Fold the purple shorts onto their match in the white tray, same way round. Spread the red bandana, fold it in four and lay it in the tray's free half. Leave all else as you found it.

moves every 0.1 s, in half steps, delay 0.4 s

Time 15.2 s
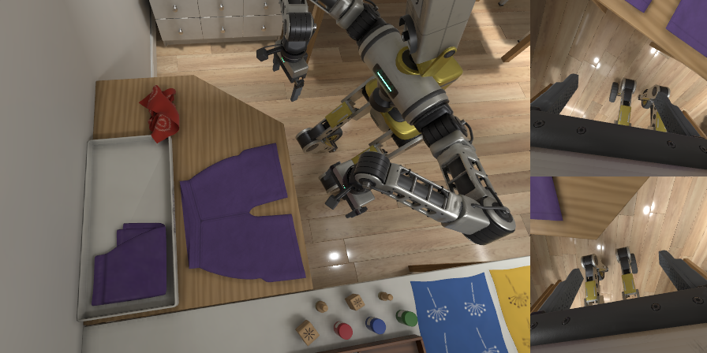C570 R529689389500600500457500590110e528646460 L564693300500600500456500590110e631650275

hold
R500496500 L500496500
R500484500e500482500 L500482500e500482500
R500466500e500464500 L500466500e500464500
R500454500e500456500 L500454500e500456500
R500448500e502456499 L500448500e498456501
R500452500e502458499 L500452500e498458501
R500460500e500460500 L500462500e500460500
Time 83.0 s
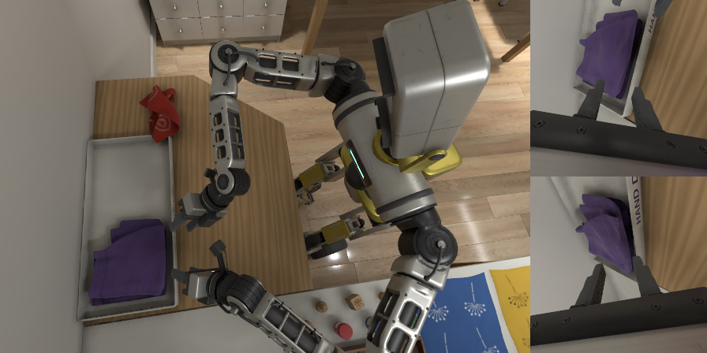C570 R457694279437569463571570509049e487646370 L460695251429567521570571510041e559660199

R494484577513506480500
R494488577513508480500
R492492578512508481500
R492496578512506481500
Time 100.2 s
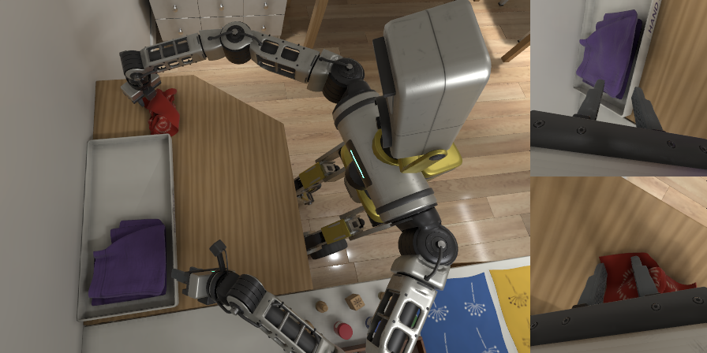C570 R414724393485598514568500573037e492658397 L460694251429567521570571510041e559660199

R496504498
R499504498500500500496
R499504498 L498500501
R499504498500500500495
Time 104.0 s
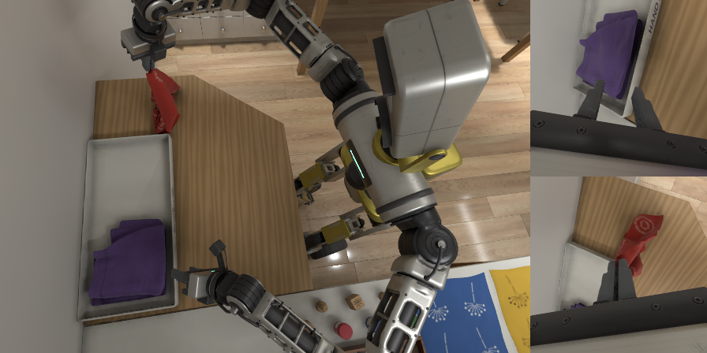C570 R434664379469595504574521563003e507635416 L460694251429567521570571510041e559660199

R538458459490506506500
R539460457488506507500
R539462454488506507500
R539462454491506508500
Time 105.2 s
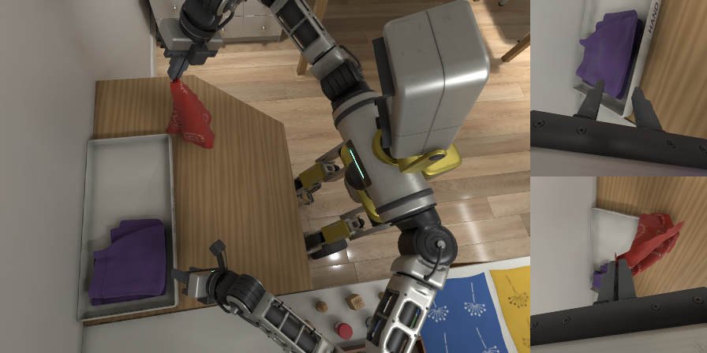C570 R459637352452587488575547546003e511626415 L460695251429567521570571510041e559660199

R531490445492502505500
R533490444492502505500
R532490442492502505500e498472471
R531492440492502505500e499470468
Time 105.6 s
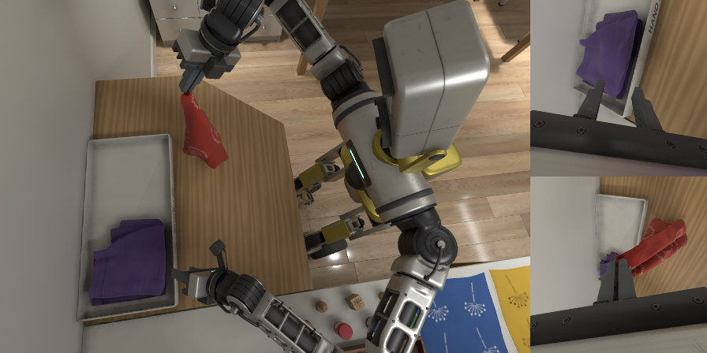C570 R467633341447584484574554540003e510622411 L460694251429567521570571510041e559660199

R531494440492502505500
R529494444492502503500
R524496452494502502500
R518498465495502503500
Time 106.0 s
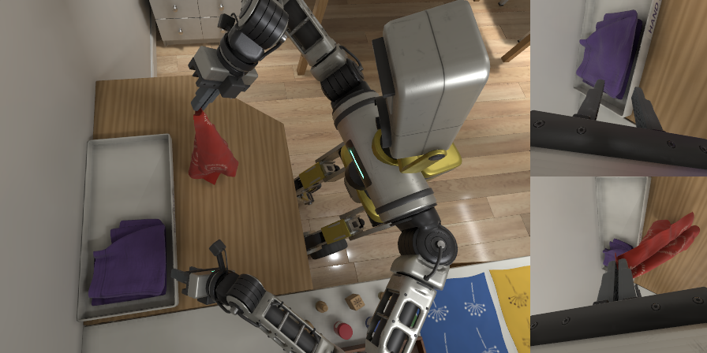C570 R474631328444580480573559535003e508617405 L460695251429567521570571510041e559660199

R513498475495500503500
R506498487
hold
hold
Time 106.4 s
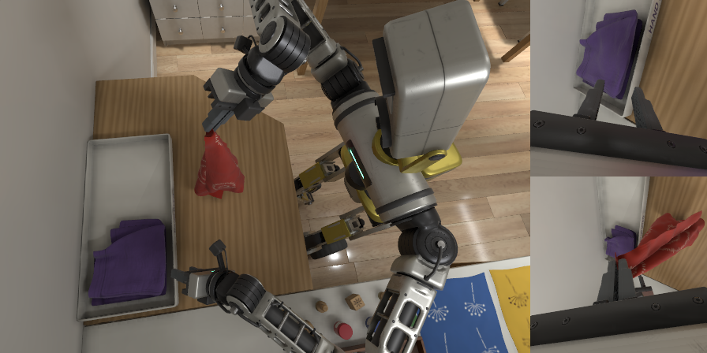C570 R480630317442578477572562531003e507612396 L460694251429567521570571510041e559660199

hold
hold
R500496500 L500496500
R500486500e503482501 L500486500e500482500
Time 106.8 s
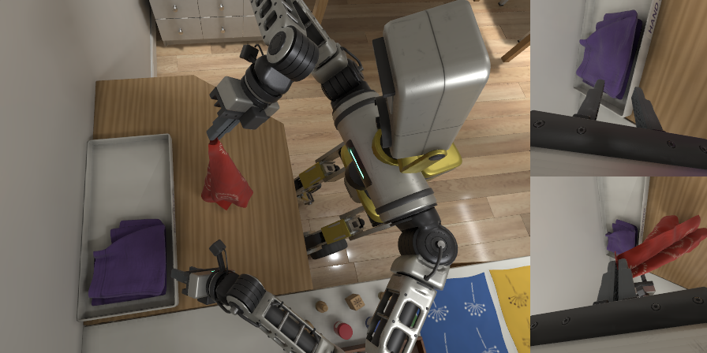C570 R482630313441577476571564529003e507611394 L460695251429567521570571510041e559660199

R500470500e503466501 L500470500e500466500
R501458502e502458499 L500456500e500458500
R500448500e501456497 L500450500e500456500
R500452500e501456497 L500452500e500456500
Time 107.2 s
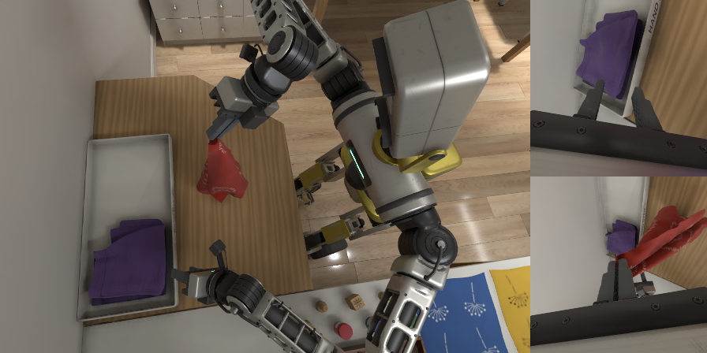C570 R482630313441577476571564529003e507611394 L460694251429567521570571510041e559660199

R500456500e500458500 L500456500e500458500
R500460500e500458500 L500460500e500460500
R500458500e500458500 L500458500e500458500
R500460500e500458500 L500460500e500458500
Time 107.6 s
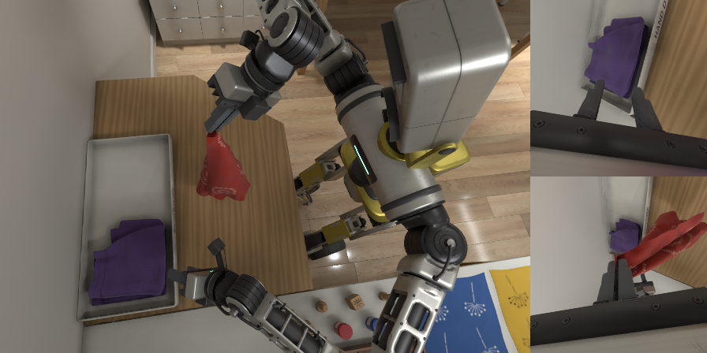C570 R482621313441577476571564529003e507602394 L460685251429567521570571510041e559652199

R500458500e500458500 L500460500e500458500
R500460500e500458500 L500460500e500458500
R500462500e500458500 L500462500e500460500
R500468500e498462501 L500468500e500462500
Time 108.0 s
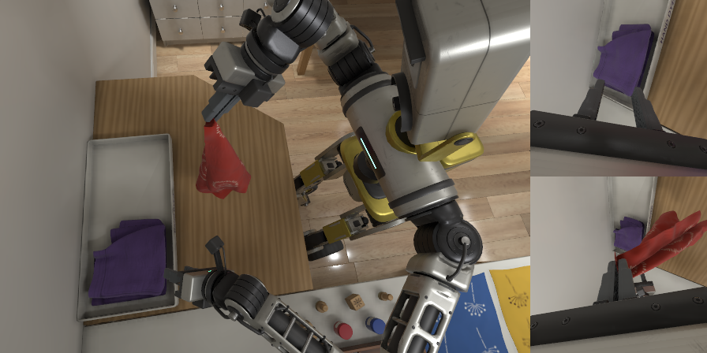C570 R482611313441577476571564529003e507593394 L460676251429567521570571510041e559642199

R500480500e498474501 L500482500e500474500
L500494500
R498500501
hold
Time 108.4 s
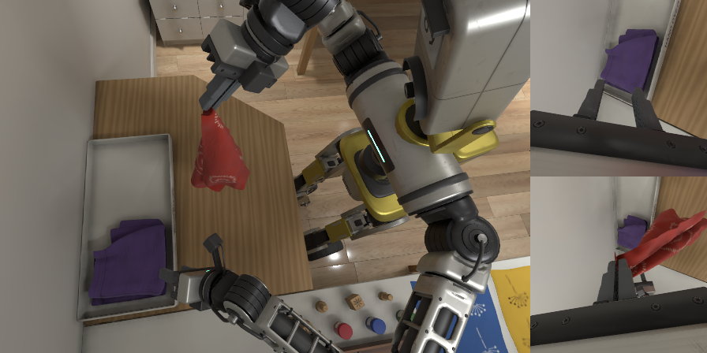C570 R482602313441577476571564529003e507584394 L460667251429567521570571510041e559633199

R500498500
hold
hold
B500500496
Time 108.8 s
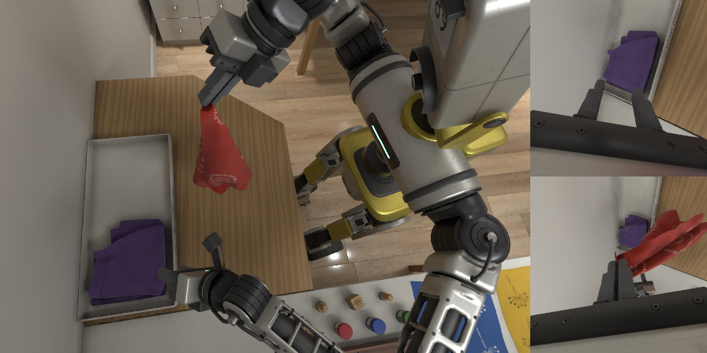C570 R482600313441577476571564529003e507580395 L460665251429568521570571510041e559630199

B500500484
B500500466
R499500503 L499500503 B500500450
L499500506 B500500441
